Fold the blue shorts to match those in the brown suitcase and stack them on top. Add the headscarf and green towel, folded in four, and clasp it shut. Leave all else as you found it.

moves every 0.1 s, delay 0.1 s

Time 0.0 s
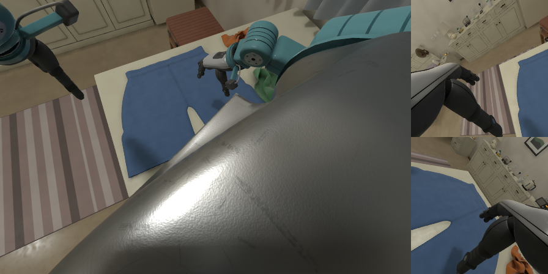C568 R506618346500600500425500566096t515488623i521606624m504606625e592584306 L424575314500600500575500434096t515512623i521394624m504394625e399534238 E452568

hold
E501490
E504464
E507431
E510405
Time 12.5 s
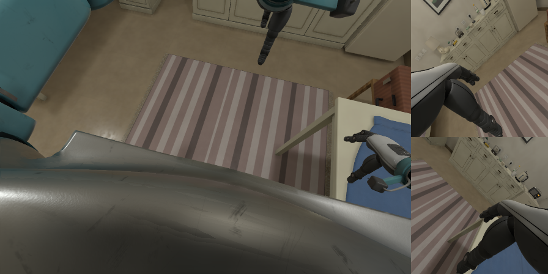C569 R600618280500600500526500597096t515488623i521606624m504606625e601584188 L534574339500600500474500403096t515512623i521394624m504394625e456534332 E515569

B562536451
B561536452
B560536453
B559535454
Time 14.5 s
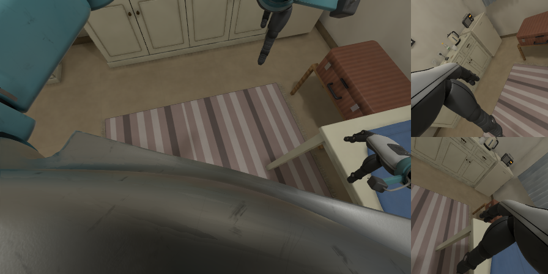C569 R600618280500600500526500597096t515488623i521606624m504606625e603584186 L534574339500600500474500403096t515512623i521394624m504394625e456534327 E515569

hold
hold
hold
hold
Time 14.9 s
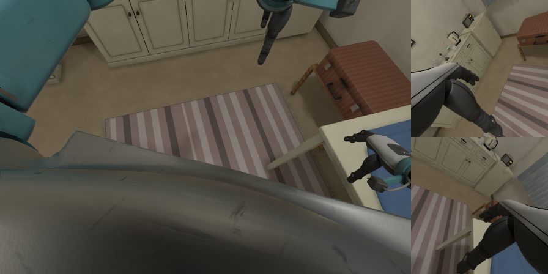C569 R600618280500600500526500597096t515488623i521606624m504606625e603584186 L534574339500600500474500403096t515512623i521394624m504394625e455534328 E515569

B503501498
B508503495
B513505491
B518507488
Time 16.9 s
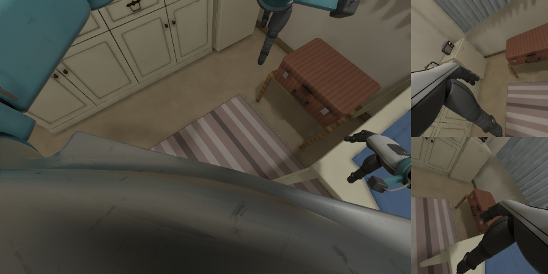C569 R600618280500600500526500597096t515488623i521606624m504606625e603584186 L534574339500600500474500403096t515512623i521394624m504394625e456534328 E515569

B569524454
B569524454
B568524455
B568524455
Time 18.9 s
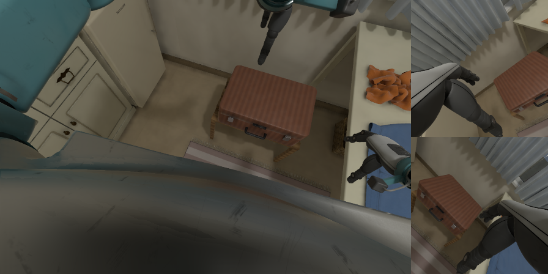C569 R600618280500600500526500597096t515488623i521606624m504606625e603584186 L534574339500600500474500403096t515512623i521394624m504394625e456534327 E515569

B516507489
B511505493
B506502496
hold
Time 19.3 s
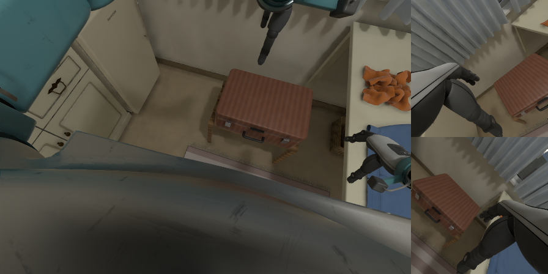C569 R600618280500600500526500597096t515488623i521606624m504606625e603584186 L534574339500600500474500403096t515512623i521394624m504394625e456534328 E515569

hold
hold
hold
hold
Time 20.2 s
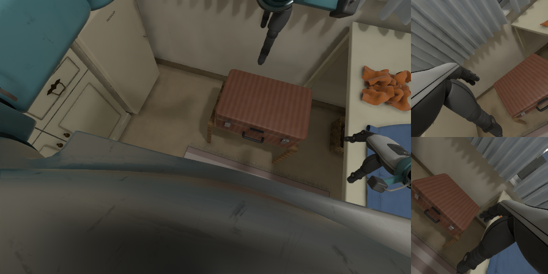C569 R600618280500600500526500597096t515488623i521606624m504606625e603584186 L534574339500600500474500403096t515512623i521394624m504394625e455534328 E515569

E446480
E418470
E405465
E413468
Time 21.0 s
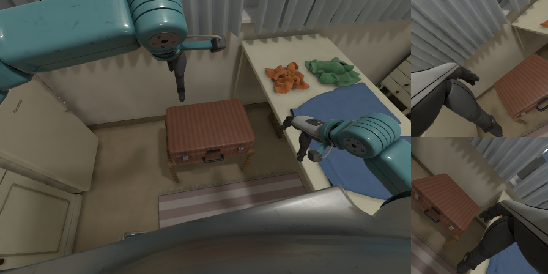C558 R567621321500600500476500597096t515488623i521606624m504606625e615586239 L481577341500600500524500403096t515512623i521394624m504394625e417537293 E486558

hold
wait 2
R500490509503500501500 L488506503502505504500
R500479519506500501500 L475511507503511508500
R500475523507500501500 L469514509504513509500
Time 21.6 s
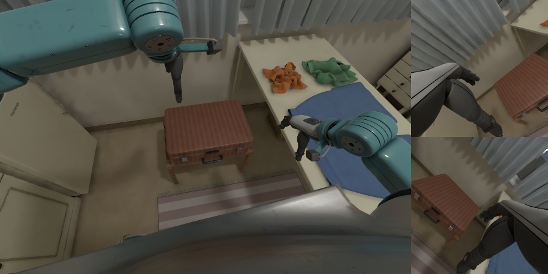C558 R566618324499600503476497597096t515488623i521606624m504606625e615586243 L477579341496600502519503402096t515512623i521394624m504394625e413537291 E486558

R499475523506500502500 L469514509504513509500
R500475523506500502500 L470513508504513510500
R501475523507500502500 L470513508504513510500
R500476523507500502500 L470514508504513510500e477501486
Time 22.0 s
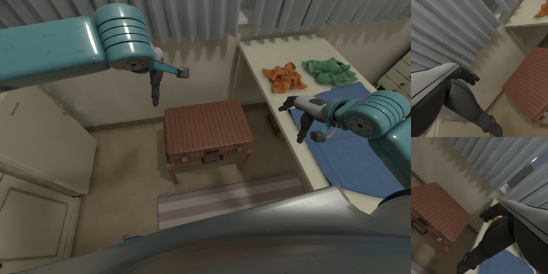C558 R566607334497599512476487596096t515488623i521606624m504606625e616585251 L463584345483598510499510400096t515512623i521394624m504394625e402539285 E486558

R499476523507500501500 L470514508504513509500e479500486
R500476523507500501500 L470514509504513509500
R500475523507500502500 L470514508504512509500
R500475523507501502500 L469514508504512510500
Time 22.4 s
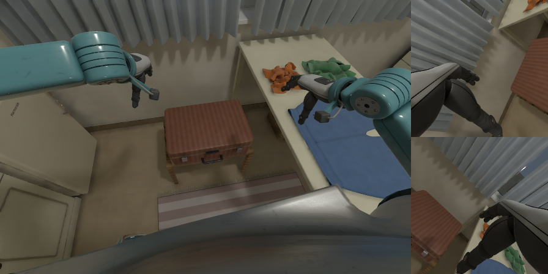C558 R566598343495598521476478595096t515488623i521606624m504606625e617584258 L451590349473595519480514403096t515512623i521394624m504394625e395540281 E486558

R500476522507501502500 L470515505504513510500
R501477519506500502500 L476518492504513509500
R501477516506500501500 L482522477504512508500
R501477514506500501500 L486525467503511509500
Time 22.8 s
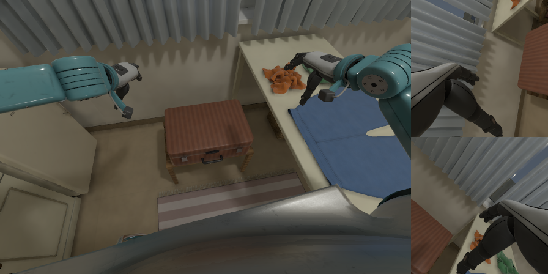C558 R566586353492595531478468592096t515488623i521606624m504606625e617581267 L438597349464588532458515410096t515512623i521394624m504394625e384544270 E486558

R501478514506500501500 L487526463503511509500e481510474
R501479514506500502500 L488526463503511508500e481509472
R501479514506500502500 L488526463504511508500e483513470
R501478514506500501500 L488527462503512509500e484512469
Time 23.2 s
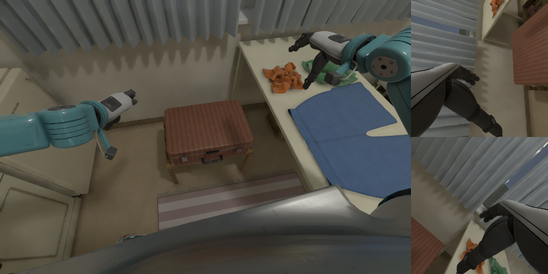C558 R567576360490591539478460589096t515488623i521606624m504606625e617579272 L432608334460581542442513420096t515512623i521394624m504394625e376549258 E486558

R501478514506500501500 L487527462503512509500
R501478514506500501500 L487527463503511508500
R501478514506500501500 L487526463504511508500
R501478514506500502500 L487526463504512509500
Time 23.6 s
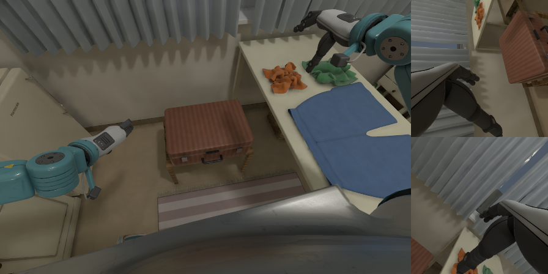C558 R567568365489588546479453585096t515488623i521606624m504606625e617576276 L428618320458574552429509430096t515512623i521394624m504394625e372552247 E486558

R501479513506500502500 L487526463503512509500
R502479514505500501500 L488526463503511509500e495504471
R501480513505500501500 L488525465503511508500e497502475
R501487508504500501500 L492516478502507505500
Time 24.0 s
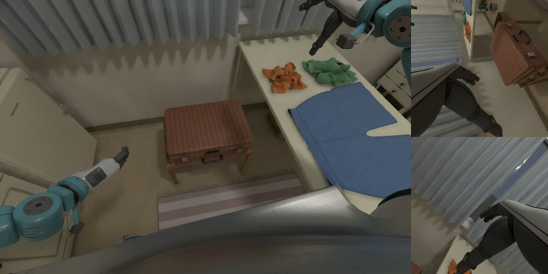C558 R567557372487583554480445581096t515488623i521606624m504606625e617572282 L422630302459565564416502445096t515512623i521394624m504394625e368556230 E486558

hold
hold
R500501501
hold
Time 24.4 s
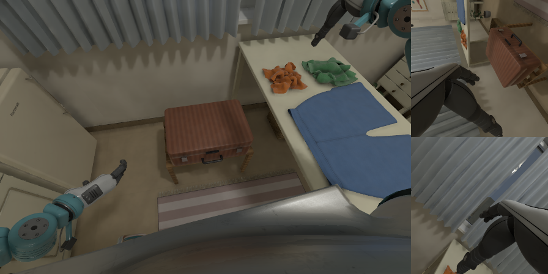C558 R568555374486582556480442579096t515488623i521606624m504606625e616573282 L420633299460563567414500449096t515512623i521394624m504394625e368556228 E486558

hold
hold
Re506492497
Re516478492
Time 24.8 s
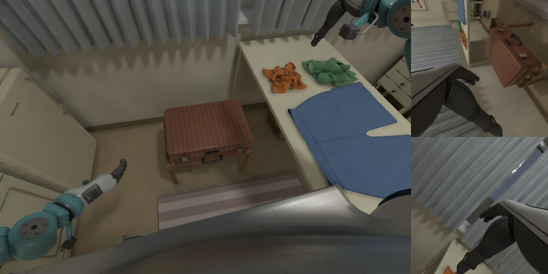C558 R568555374486582556480442579096t515488623i521606624m504606625e617571282 L420633299460563567414500449096t515512623i521394624m504394625e368556228 E486558

Re521467490
Re520462490
Re517461491
Re514462491 L500500500
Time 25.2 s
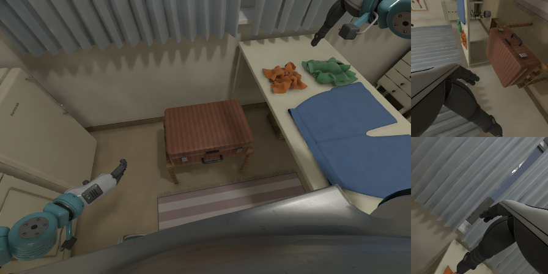C558 R568555374486582556480442579096t515488623i521606624m504606625e626556278 L420632299460563567414500449096t515512623i521394624m504394625e368556229 E486558

Re510462493
Re508461493
Re505468495
hold
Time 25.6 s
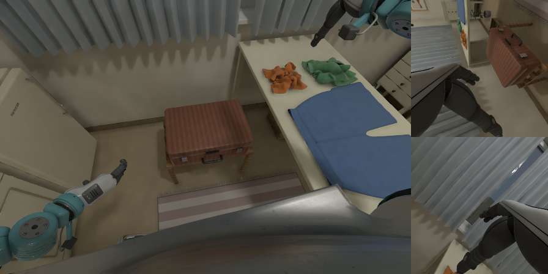C558 R568555374486582556480442579096t515488623i521606624m504606625e629544276 L420633299460563567414500449096t515512623i521394624m504394625e368556229 E486558

hold
hold
hold
B501499498
B504495488
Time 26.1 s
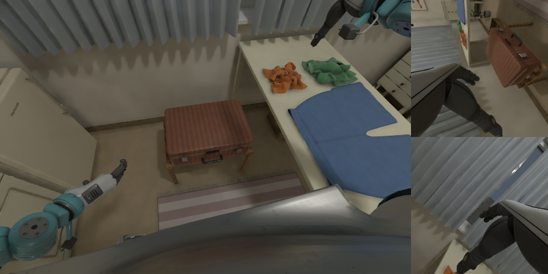C558 R568555374486582556480442579096t515488623i521606624m504606625e629540275 L420633299460563567414500449096t515512623i521394624m504394625e368556229 E486558

B508489472
B513483456
B517478444
B520475437
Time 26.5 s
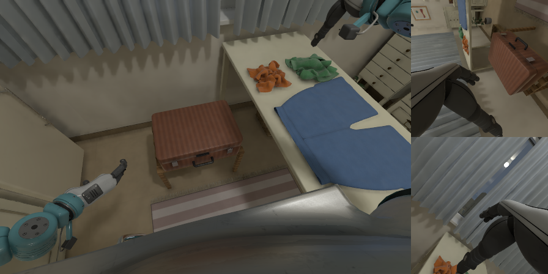C558 R568555374486582556480442579096t515488623i521606624m504606625e629540275 L420633299460563567414500449096t515512623i521394624m504394625e368556229 E486558

B520475435
B518476439
B515480449
B511485462
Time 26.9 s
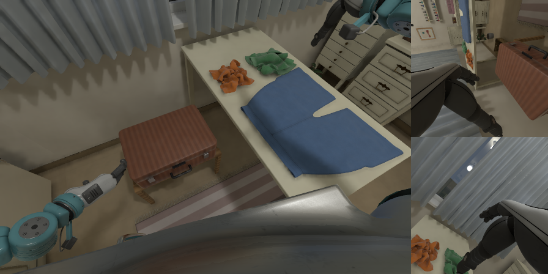C558 R567555374486582556480442579096t515488623i521606624m504606625e629540275 L420633299460563567414500449096t515512623i521394624m504394625e368556228 E486558

B506492479
hold
hold
hold
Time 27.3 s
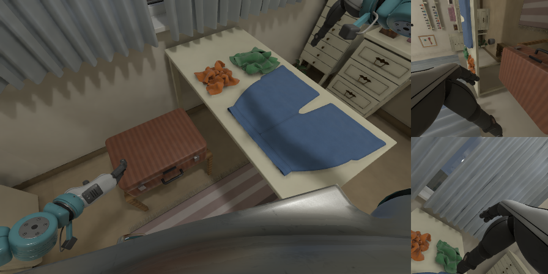C558 R568555374486582556480442579096t515488623i521606624m504606625e629540275 L420633299460563567414500449096t515512623i521394624m504394625e368556229 E486558

hold
hold
hold
hold
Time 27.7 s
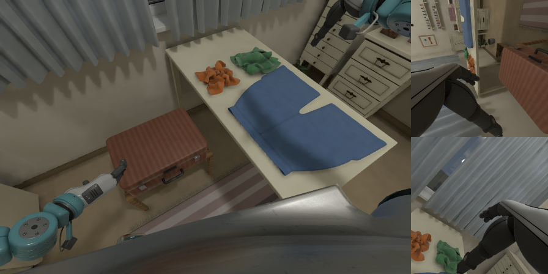C558 R568555374486582556480442579096t515488623i521606624m504606625e629540275 L420633299460563567414500449096t515512623i521394624m504394625e368556228 E486558

hold
hold
R500501500 L500501500
R500504500e500509501 L500504500e500506496
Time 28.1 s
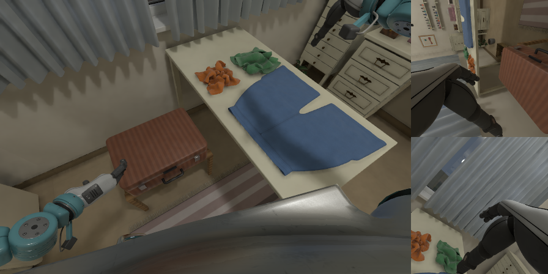C558 R568555374486582556480442579096t515488623i521606624m504606625e629540275 L420633299460563567414500449096t515512623i521394624m504394625e368556229 E486558

R500508500e499519502 L500508500e500513493
R500512501e498526503 L500512500e500517492
R500516501e498531503 L500515500e500520493
R499520500e497535503 L500520500e500523494
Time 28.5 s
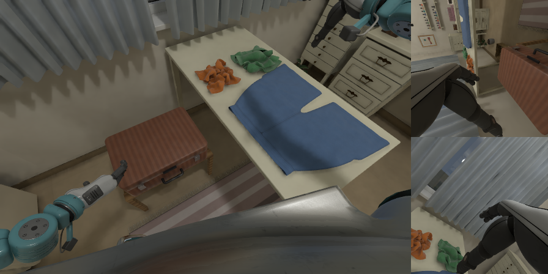C558 R568555373486582556480442579096t515488623i521606624m504606625e629543275 L421633298460563567414500448096t515512623i521394624m504394625e368557226 E486558

R499524500e497537503 L500523500e500525496
R500524501e497536503 L500524500e500525498
R500523501e497534503 L500523500e499524498
R500522500e497533503 L500522500e499523498
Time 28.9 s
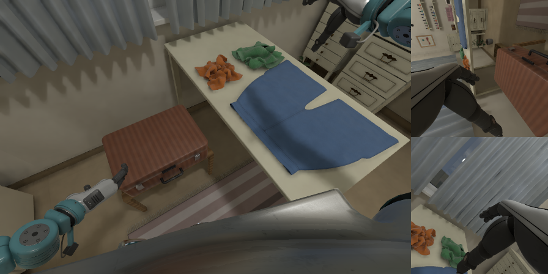C558 R568557371486582556480442579096t515488623i521606624m504606625e628553273 L421635295460563567414500449096t515512623i521394624m504394625e369560221 E486558

R500521500e497532503 L500521500e499522498
R500519500e497529503 L500519500499500500500e499521499
R500520500499500500500e497528503 L500519500e499521499
R500520500e497528503 L500519500e499521499
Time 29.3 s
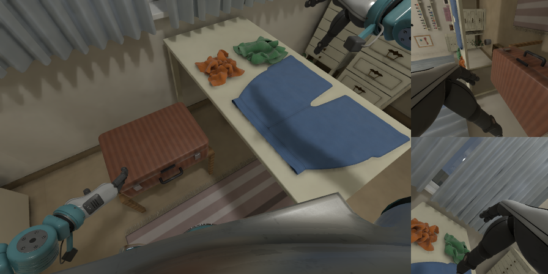C558 R569557368486582555480443580096t515488623i521606624m504606625e628557271 L422635292460563566414499449096t515512623i521394624m504394625e369561218 E486558

R500521500e497529503 L500521500e499522500
R500522500e497530502 L500522500e499523501
R500521501e497530503 L500521500e499522501
R500520501e497528503 L500520500e499521500
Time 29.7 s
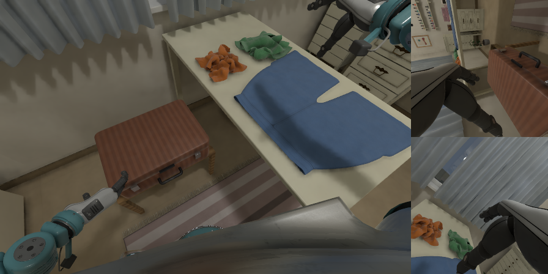C558 R570557365486582555480443580096t515488623i521606624m504606625e627559269 L423635289460563566414499449096t515512623i521394624m504394625e370560215 E486558

R500519500e497527503 L500519500e499520501
R500520500e497527503 L500519500e499520501
R500521500e497528503 L500521500e499521501
R500521500e497528503 L500521500e499521501
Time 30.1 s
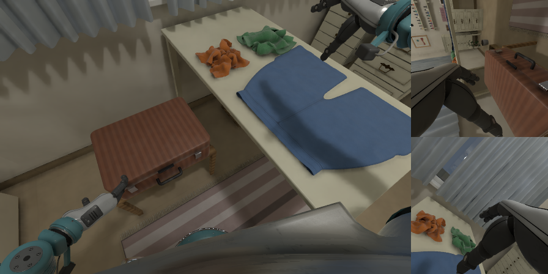C558 R571557361486582555480443580096t515488623i521606624m504606625e627562267 L424634285460563566414499449096t515512623i521394624m504394625e370560211 E486558

R500520500e497527503 L500520500e498520502
R500520500e496528503 L500521500e498521502
R500520500e496528504 L500520500e498520502
R500520500e496528504 L500520500e498520502
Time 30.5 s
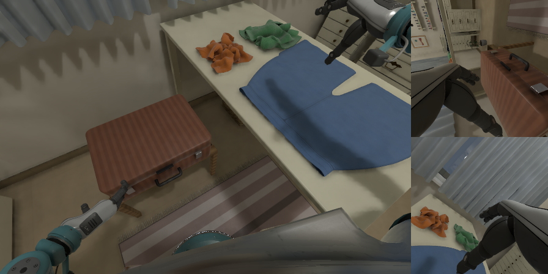C558 R572557357486582555480443580096t515488623i521606624m504606625e626565264 L425634281460563566414499449096t515512623i521394624m504394625e371560208 E486558

R500522500e496529503 L500522500e499522502
R500522500e496529503 L500522500e499522502
R500522500e496529503 L500521500e499521502
R500521500e496528503 L500521500e499521503
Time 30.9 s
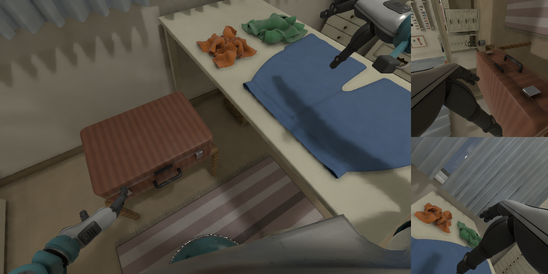C558 R573556352486582555480443580096t515488623i521606624m504606625e626570260 L426633276460563566414499449096t515512623i521394624m504394625e371561204 E486558

R500520500e496527504 L500521500e498520503
R500519500e496527504 L500520500e498520503
R500520500e496528504 L500520500e498520502
R500519499e496528504 L500519500e498520502
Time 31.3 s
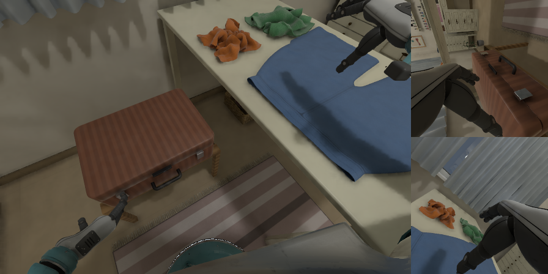C558 R574555347486582555480443580096t515488623i521606624m504606625e625572256 L427633271460563566414499449096t515512623i521394624m504394625e372560200 E486558

R500516499e496526505 L500517500e498518503
R500513500e497522505 L500513500501500500500e498515503
R500509500501500500500e498516504 L500509500e499511501
R501505499e498510501 L500505500e500506499
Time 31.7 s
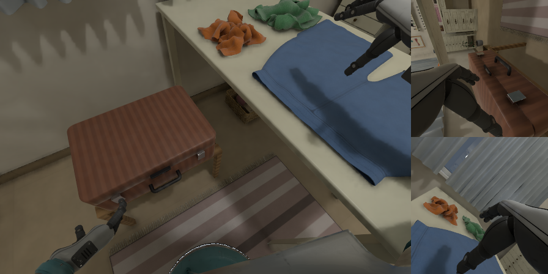C558 R576553342486582556480442579096t515488623i521606624m504606625e625573254 L428630267460563567414500449096t515512623i521394624m504394625e372558197 E486558

R500501499e499504500
hold
R500501500 L500501500
hold
hold
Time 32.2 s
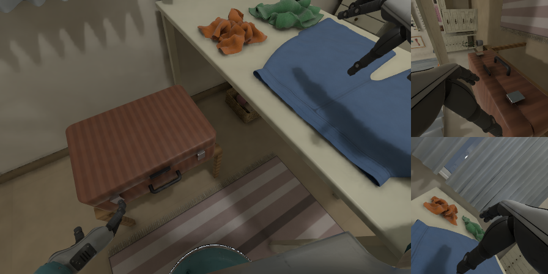C558 R576552342486582556480442579096t515488623i521606624m504606625e625574254 L428630266460563567414500449096t515512623i521394624m504394625e372558196 E486558

Re503496497
Re509486492
Re513478488
Re512476489
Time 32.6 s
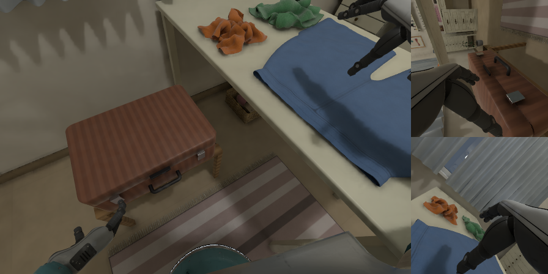C558 R576552342486582556480442579096t515488623i521606624m504606625e626571252 L428630266460563567414500449096t515512623i521394624m504394625e372558196 E486558

Re511477489
Re509477491
Re508479491
Re507480492
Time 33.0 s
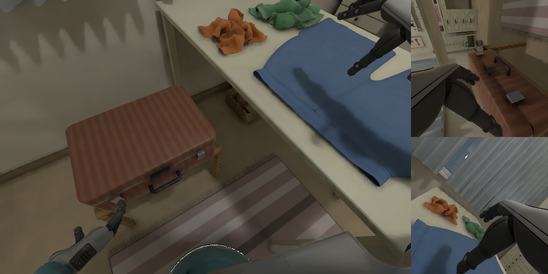C558 R576552342486582556480442579096t515488623i521606624m504606625e632559247 L428630266460563567414500449096t515512623i521394624m504394625e372558196 E486558

Re506480493
Re504481495
Re503482496
Re504482494
